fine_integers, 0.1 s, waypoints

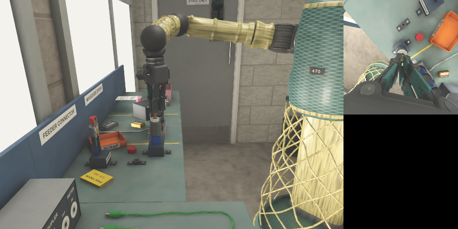R 799 -282 182, -1 0 -100, -6 -100 0, 5. Base. Camera 1304 413 449, -60 -73 -33, -77 64 -3
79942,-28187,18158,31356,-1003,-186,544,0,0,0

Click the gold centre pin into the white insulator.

79886,-28147,16550,31362,-999,-114,0,0,0,0
